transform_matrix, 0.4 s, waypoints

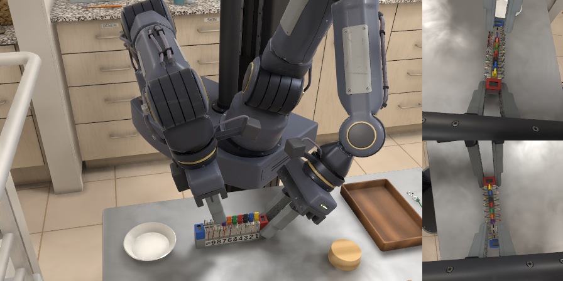R 384 330 71, -22 15 -96, 59 81 -1, 14. L 313 381 24, 53 -39 -75, -58 -81 1, 19. Camera 784 678 557, -62 -56 -55, -68 74 1
right matrix: -0.779 0.588 -0.218 0.384 0.569 0.809 0.149 0.330 0.264 -0.008 -0.964 0.071; gripper: 0.014
left matrix: 0.615 -0.581 0.533 0.313 -0.435 -0.814 -0.386 0.381 0.657 0.006 -0.754 0.024; gripper: 0.019

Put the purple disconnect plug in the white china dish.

right matrix: -0.780 0.588 -0.212 0.383 0.568 0.809 0.154 0.331 0.262 0.000 -0.965 0.062
left matrix: 0.611 -0.584 0.534 0.313 -0.442 -0.811 -0.382 0.381 0.657 -0.002 -0.754 0.024; gripper: 0.000
